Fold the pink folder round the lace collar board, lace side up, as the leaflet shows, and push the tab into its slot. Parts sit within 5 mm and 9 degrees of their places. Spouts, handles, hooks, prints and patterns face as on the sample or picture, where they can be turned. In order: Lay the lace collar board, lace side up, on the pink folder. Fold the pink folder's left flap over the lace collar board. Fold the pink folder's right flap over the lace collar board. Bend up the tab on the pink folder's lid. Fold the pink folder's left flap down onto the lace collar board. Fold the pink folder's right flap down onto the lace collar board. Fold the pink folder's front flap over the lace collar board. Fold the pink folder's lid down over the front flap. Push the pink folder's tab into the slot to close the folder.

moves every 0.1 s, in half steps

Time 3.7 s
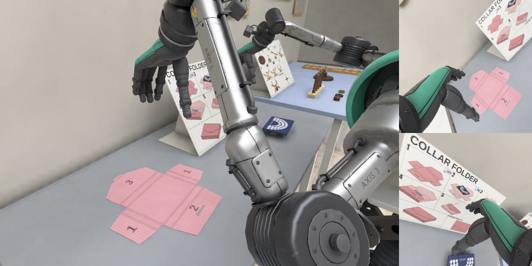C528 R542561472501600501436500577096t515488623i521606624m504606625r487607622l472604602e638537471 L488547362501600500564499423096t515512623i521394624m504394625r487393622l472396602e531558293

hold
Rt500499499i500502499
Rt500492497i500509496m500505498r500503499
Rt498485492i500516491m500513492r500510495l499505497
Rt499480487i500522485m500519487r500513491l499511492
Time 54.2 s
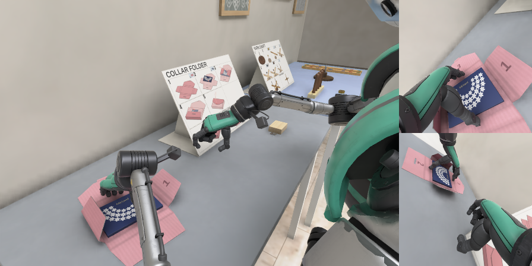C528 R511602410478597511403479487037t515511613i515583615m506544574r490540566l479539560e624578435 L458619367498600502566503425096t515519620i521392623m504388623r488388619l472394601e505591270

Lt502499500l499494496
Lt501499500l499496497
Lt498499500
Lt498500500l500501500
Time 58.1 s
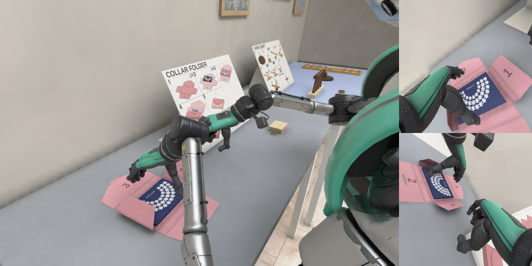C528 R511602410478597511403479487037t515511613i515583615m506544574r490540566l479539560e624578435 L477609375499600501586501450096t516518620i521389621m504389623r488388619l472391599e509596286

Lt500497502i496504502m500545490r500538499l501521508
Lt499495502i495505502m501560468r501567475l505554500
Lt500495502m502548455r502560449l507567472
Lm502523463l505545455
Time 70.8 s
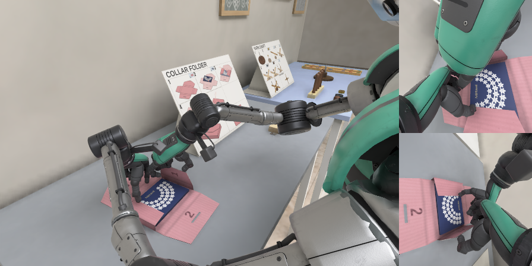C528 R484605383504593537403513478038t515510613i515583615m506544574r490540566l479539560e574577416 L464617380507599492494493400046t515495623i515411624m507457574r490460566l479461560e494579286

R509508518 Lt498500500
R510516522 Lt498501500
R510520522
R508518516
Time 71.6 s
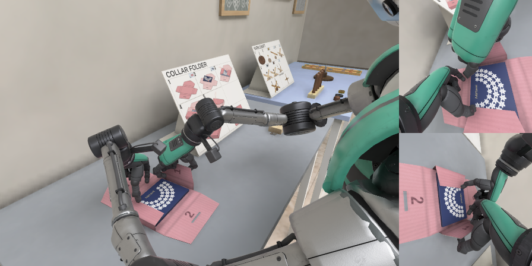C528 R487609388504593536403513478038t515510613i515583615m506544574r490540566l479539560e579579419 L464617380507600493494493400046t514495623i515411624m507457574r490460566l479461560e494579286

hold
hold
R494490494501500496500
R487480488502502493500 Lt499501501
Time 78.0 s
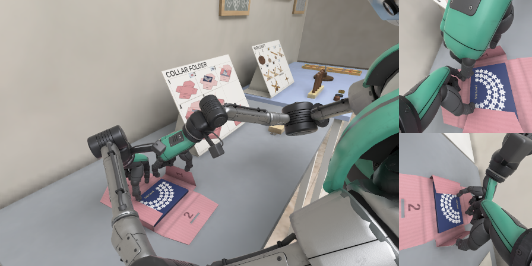C528 R484606385493595530403501474047t511504623i515589624m506544574r490540566l479539560e581580420 L464617380507600493494493400041t514490624i515411624m507457574r490460566l479461560e494579286

R494492472488486526500
R493492469486484531500 Lt500499500
R493496469486484533500 Lt500501500
R494506470486484533500
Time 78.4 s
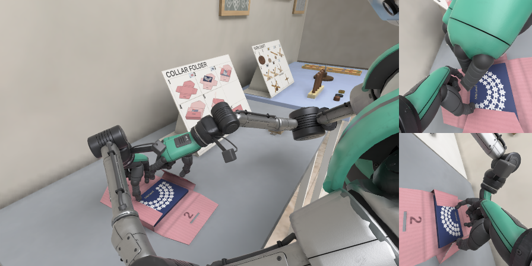C528 R482604378469593518410477464046t511506623i515589624m506544574r490540566l479539560e588584421 L464617380507600493494493400041t514490623i515411624m507457574r490460566l479461560e494579286

R497516474484484531500
R500522481484484531500 Lt500501500
R503520490486486526500
R503512497491492516500t500499500 Lt500502500
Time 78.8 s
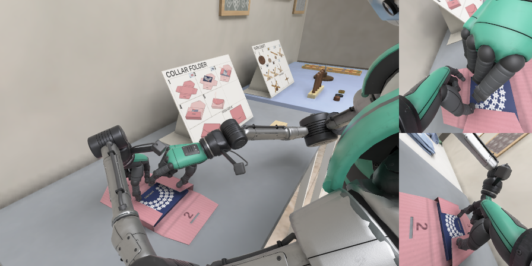C528 R482608374450586505420456459046t511506623i515589624m506544574r490540566l479539560e598589421 L464617380507600493494493400041t514490623i515411624m507457574r490460566l479461560e494579286

hold
Rt500499501
Rt500499501
hold
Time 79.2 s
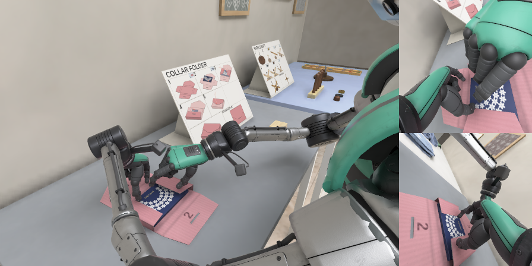C528 R482608374448586504421454459046t511505624i515589624m506544574r490540566l479539560e600590421 L464617380507600493494493400042t514491623i515411624m507457574r490460566l479461560e494579286

Rt500499500
Lt500502500
hold
R498504501t503501498i500496494 L499508496
R499508504t504504493i500495492 L497502497502502499500t500503500
R503514508500498500500i500496493 L494496496504504499500
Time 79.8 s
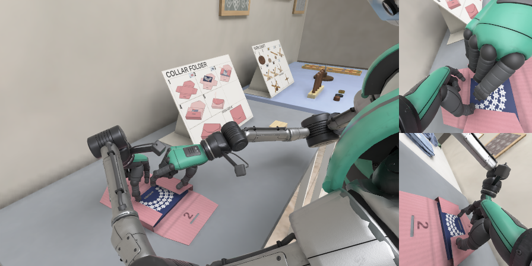C528 R482609374448586504421454459042t513507622i515585619m506544574r490540566l479539560e600590421 L464617380507600493493493400043t514492623i515411624m507457574r490460566l479461560e494579286

R503516509t502502494i500498496 L496494495510504498500
R505514507t501502499i501497499 L499494492514504497500t500502501
R503508503t501507499i501492498m500500498r500501498l500501498 L502496493516506496500t499502501
Rt498500497i500500499m501500500r500501500l500501500 L502498495518510496500t499502500
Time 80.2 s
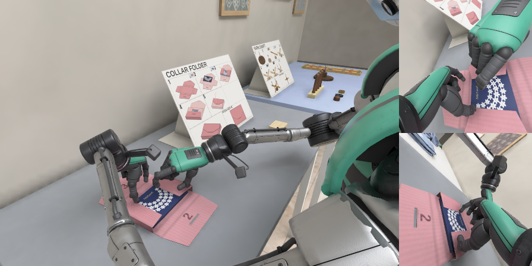C528 R482611376448586503422454458035t515512617i516580615m506544574r490540566l479539559e602590422 L464616379508600501490502401046t514494624i515411624m507457574r490460566l479461560e494580283

Rt499499496m500500501 L504498494519518495500t498501500
Rt499496496r500500501l500500501 L508500493518526496500t498501499
Rt501497498 L511502494512532493500
Rt501497499 L511504496504536494500
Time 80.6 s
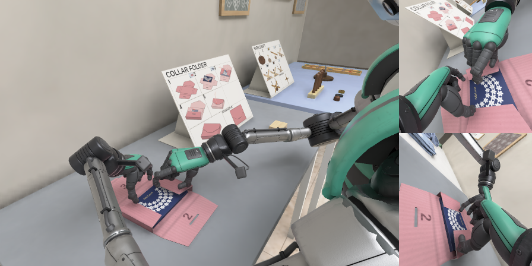C528 R482611376448586503422454458037t514511612i515582614m506544574r490541566l478539560e602590422 L466615378513599511473514405047t513496623i515411624m507457574r490460566l479461560e495581283

L512506498497538499500
R502498499 L513508500492536503500
R508494497497502499500t501499501 L511510502485528505500
R518490491494502494500t501499501 L510512503482518509500t499500500
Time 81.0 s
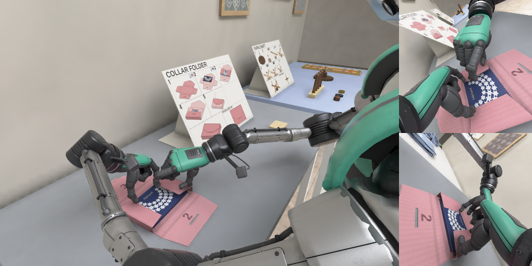C528 R483611375449586503421454459039t515510612i515582614m506544574r490541566l478539560e602590422 L468615378513599502451508413047t513496623i515411624m507457574r490460566l479461560e493578290

R534488483489504487500t501501501 L506512504484510510500
R550490473485508482500t500501501 L503510503488504509500
R562496465482508479500e523506500 Lt502500500
R565504462478508476500e523508498
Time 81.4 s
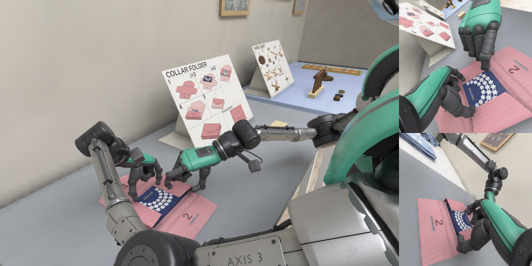C528 R494609370459591496414460467038t515510613i515582614m506544574r490541566l478539560e606591422 L468616378508599493447499415047t513496623i515411624m507457574r490460566l479461560e493576293

R560514459480508473500e517512494 L500512500496500501500
R554522461484508474500 Li500499499
R540526469488506479500
R526526478492504484500 Li500498500
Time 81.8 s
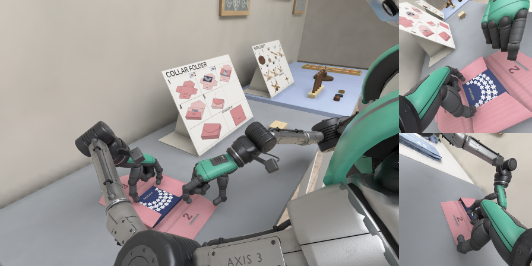C528 R506613362475596486407472477038t515510613i515582614m506544574r490541566l478539560e610594420 L468616378508599493447498416047t515496623i515411623m507457574r490460566l479461560e492576293

R512520487
R503514497499500496500
hold
hold
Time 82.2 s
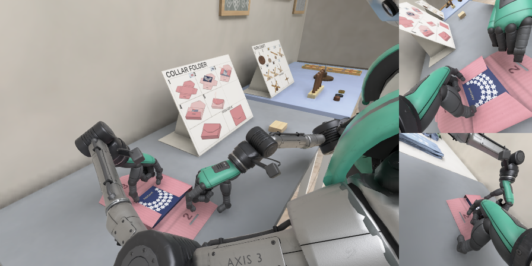C528 R508617360479597484405476478038t515510613i515582614m506544574r490541566l478539560e610595419 L468616378508599493447499416047t515496623i515411623m507457574r490460566l479461560e492576293

L501510497i499498501
hold
hold
hold
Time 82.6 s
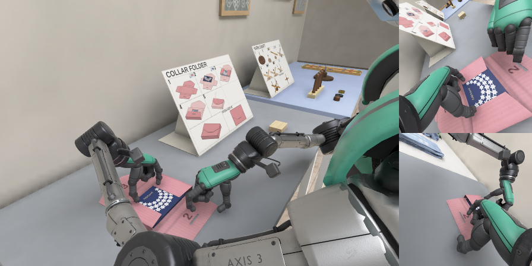C528 R508617360479597484406476478038t515510613i515582614m506544574r490541566l478539560e610595419 L469616378508599494447499416047t515496623i514411624m507457574r490460566l479461560e492576293

L499512496t500503502i500494502
L496512495
Lt501503501i501493501
L499514498496500501500
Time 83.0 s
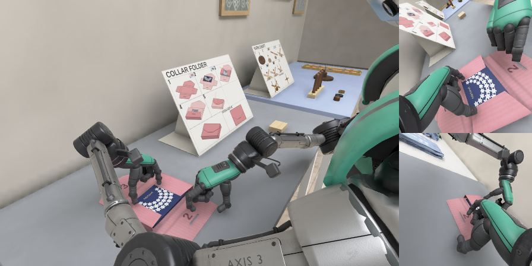C528 R508617360479597484406476478038t515510613i515582614m506544574r490541566l478539560e610595419 L468616377508599494447499416054t515499624i515404626m507457574r490460566l479461560e492576293

L499514498499500498500
L499514496503500497500t500492501i501508501r500500499l500500499
L499514496503498497500t501483500i501517501m500500497r500500497l500500497
Lt501480501i501518501l501500497
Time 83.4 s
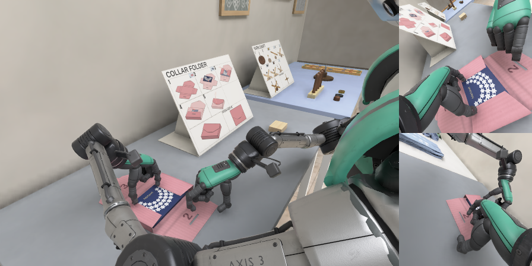C528 R508616360479597484406476478038t515510613i515582614m506544574r490541566l478539560e610595419 L468616377509599495447501415045t515496624i516415627m507456572r490460564l479461558e493576292

L499516498501500497500t500483500m500500497r500500497
Lt500494500i500502499m500500497r500500497l501499497
Lt499512499i499486498m500500503r500500502l500500502
Lt499516499i499485499r500500502l500500502
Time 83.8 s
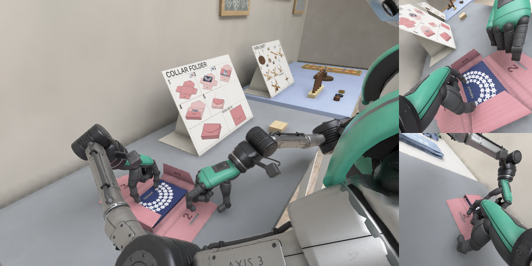C528 R508617360479597484406476478038t515510613i515582614m506544574r490541566l478539560e610595419 L468616377509599495447501415041t516491624i516414626m507457571r491460563l479461557e493576292

Lt499517499
Lt499513499r500500502l500500502
hold
Lt500502500l500500501
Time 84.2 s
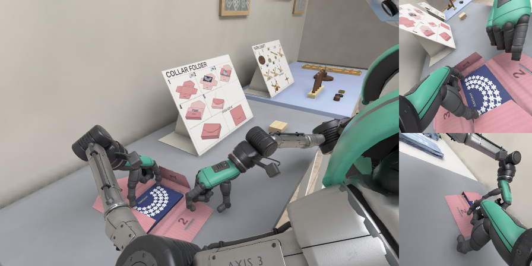C528 R508617360479597484406476478038t515510613i515582614m506544574r490541566l478539560e610595419 L468617377509599495447501415060t515507623i515407626m507456574r490460566l479461560e493577292

Lt500499500
Lt500497501
R496496499500502500500 Lt499495501
R486486503501508497500 Lt499494501
R474482505505512496500 Lt500492501
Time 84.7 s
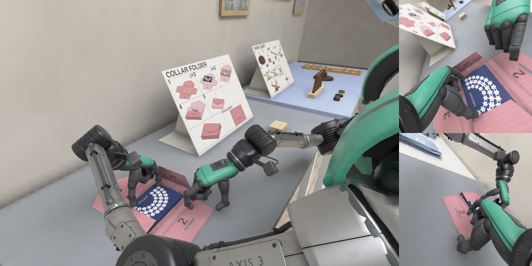C528 R506615360480597486405477481038t515510613i515582614m506544574r490541566l478539560e608595418 L468617377509599495447501415059t515506624i515407626m507456574r490460566l479461560e493577292

R464488507506516494500 Lt500491501
R460496508505520492500 Lt500491501
R458498509508522493500 Lt500490501
R455500510508522493500 Lt500494501
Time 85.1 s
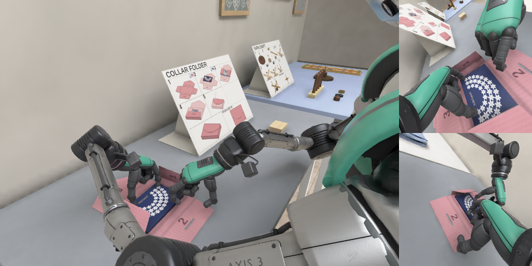C528 R497614362484598493402483494038t515510613i515582614m506544574r490541566l478539560e599596414 L468617377509599495447501415055t515502624i515407626m507456574r490460566l479461560e493577292

R443508512509528490500 Lt500492501i500505500r500500499l500500499
R443516512509528490500 Lt500488501i500510501m500500497r500500497l500500497
R464518507508518493500 Lt500487501i500510501l501500497
R486518503 Lt500489501i500506501m500500497r500500497
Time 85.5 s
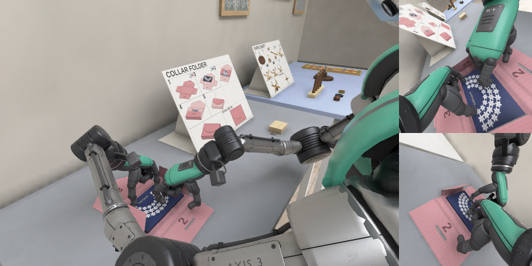C528 R488617364490599501401490509038t515510613i515582614m506544574r490541566l478539560e587595407 L468617377509599495447501415047t515498625i515414626m507456571r491460563l479461557e493577292

R496514501 Lt500494501i500501500m500500497r500500497l501499498
R498510501 L503506501t500497500i500497499m500500497l500500498
R498508501 L503500503t500499500i500496499m500500497r499499498l500500498
R498508501 L498486505t501503499i500493499m500500505r499500504l500501504
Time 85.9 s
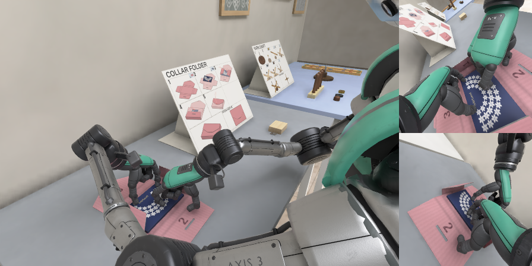C528 R488619365489599501401489509038t515510613i515582614m506544574r490541566l478539560e588596406 L468616377510599495447501415046t514496625i515412626m507456568r490459561l479461555e493577292

L483464511
Ri500501501 L473456514l500500504
Ri500501501 L482474509t500501500r500500502
hold
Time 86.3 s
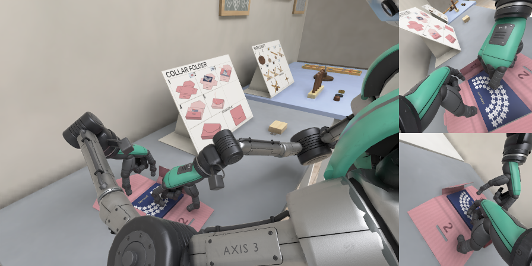C528 R488619365489599501401489509038t515511613i515582614m506544574r490541566l478539560e588596406 L464610379510599496447502415052t515499624i515408625m507456574r490460566l479461560e491573296

hold
R500508500i500502501 L494498502500496500500t500499500i500503499
R500510500 L487498505499490503500t500494496i500508491
L477500506498482505500t501488488i501513483
L469500507496474506500t501487483i501510484
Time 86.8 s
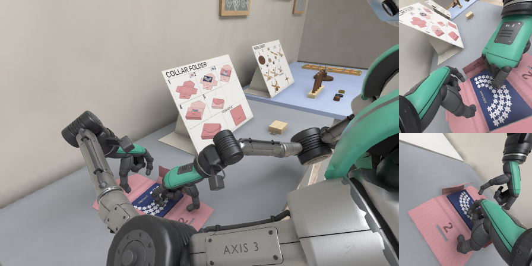C528 R488619365488599501401488509037t515511613i515582614m506544574r490541566l478539560e588596406 L462610380509600495453500412040t515492620i515418617m507456574r490460566l479461560e491572296

Rt499500500 L461500510496468506500t501490493i500502500e494490496
L459500511496466508500t500488496i501510496m500500498r500500498l500500498e494488496
Rt499500501 L458504509497466510500t499500499i500501499m500500501r501500500l501500500
R503510501 L458506509497468510500t499494497i501508494m500500499r500500499l500500499
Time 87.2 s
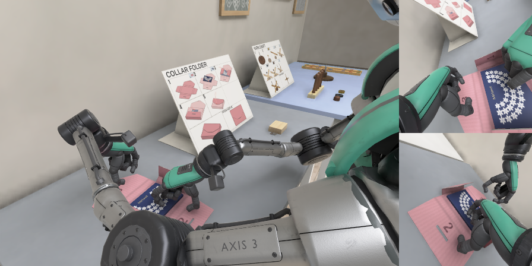C528 R488619364488599501401488509037t515511613i515583614m506544574r490541566l478539560e588596406 L453610382505600494476495403022t516479610i516428609m507456573r490460565l479461559e490570295

Rt500500501 L456512507497468510500t500505497i500495499m500500501r500500501l500500501
R501510502i500502501 L456514507497466510500
L456518507497466510500
L456518507498468511500t500502499
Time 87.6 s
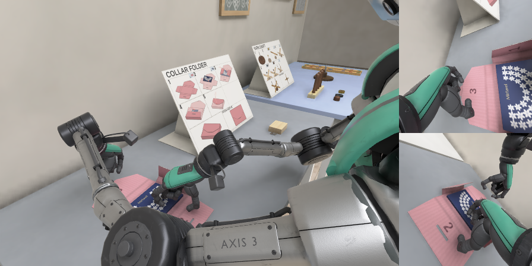C528 R488619364488599501401488509037t515512613i515583614m506544574r490541566l478539560e588596406 L444613383500600492501492400029t516483608i516423608m507456574r490460566l478461559e490570297

L458518507500468511500
L460520506499470509500
Rt500499500 L466524506498478507500
Rt500498500 L475524507498484505500
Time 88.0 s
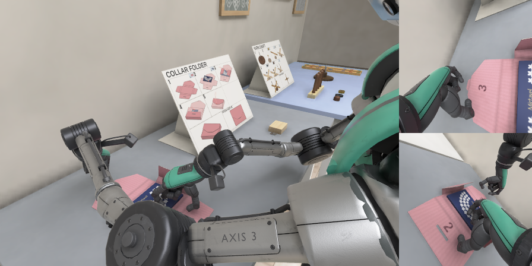C528 R488619364488599501401488509037t515512613i515583614m506544574r490541566l478539560e588596406 L435617384495599490522491403029t516484607i516423608m507456574r490460566l478461559e490570299

L487520505
L492514503501498502500
L497510499501500502500
Rt500498501 L500504500
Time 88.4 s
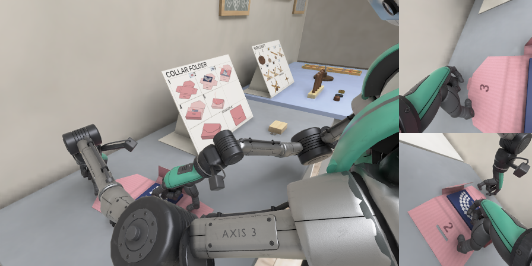C528 R488619365488599501401488509037t515511613i515583614m506544574r490541566l478539560e588596406 L433621385494599489526491404029t516484607i516423608m507456574r490460566l478461559e491570301

hold
hold
hold
L497508499
R501512502i499501502 L499514496
